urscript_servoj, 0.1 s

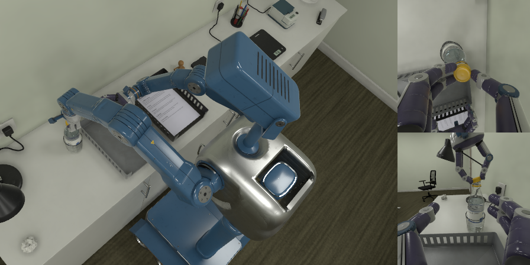R joints 95 -17 54 104 -80 -51, 620 168 209, 0 100 0, 100 0 0, 84, tips 0 -51 146, 12 50 147, -12 50 147. L joints 136 15 83 -8 -36 164, 662 315 239, 26 -4 -96, 95 -17 26, 21, tips 0 19 145, 12 -19 146, -12 -19 146. Torso joints 784. Camera -5 667 1501, 19 -49 -85, -71 -67 23
servoj([1.6535, -0.3019, 0.9343, 1.8122, -1.3947, -0.8963]) # right
rq_move(86) # right
set_thumb([0.000, -0.051, 0.146]) # right
set_index([0.012, 0.050, 0.147]) # right
set_middle([-0.012, 0.050, 0.147]) # right
servoj([2.3690, 0.2610, 1.4537, -0.1424, -0.6348, 2.8623]) # left
rq_move(212) # left
set_thumb([0.000, 0.019, 0.145]) # left
set_index([0.012, -0.019, 0.146]) # left
set_middle([-0.012, -0.019, 0.146]) # left
set_torso([0.784])

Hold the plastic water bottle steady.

servoj([1.6503, -0.3006, 0.9304, 1.8104, -1.3949, -0.8931]) # right
rq_move(85) # right
servoj([2.2680, 0.2090, 1.2495, -0.1181, -0.8874, 2.8643]) # left
rq_move(241) # left
set_thumb([0.000, -0.004, 0.135]) # left
set_index([0.012, 0.001, 0.138]) # left
set_middle([-0.012, 0.001, 0.138]) # left
